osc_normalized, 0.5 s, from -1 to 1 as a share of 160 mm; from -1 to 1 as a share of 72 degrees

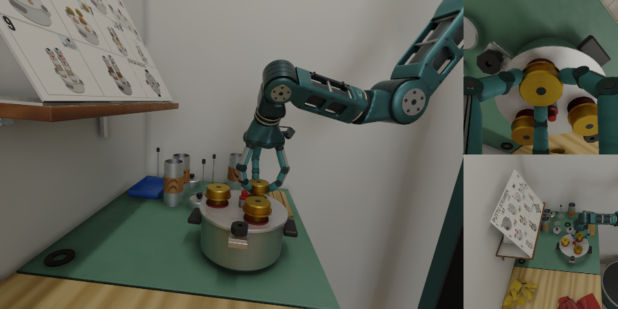R 518 17 149, 1 0 -100, -15 99 0, 48, tips 0 -32 152, 29 17 152, -28 16 152. Base. Camera 576 568 341, 2 -97 -22, -100 -4 7

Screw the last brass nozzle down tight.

[-0.002, -0.001, 0.004, -0.003, 0.001, -0.242, 0.54, 0.000, 0.000, 0.000, 0.000, 0.000, 0.000, 0.000, 0.000, 0.000, 0.000, 0.000, 0.000]
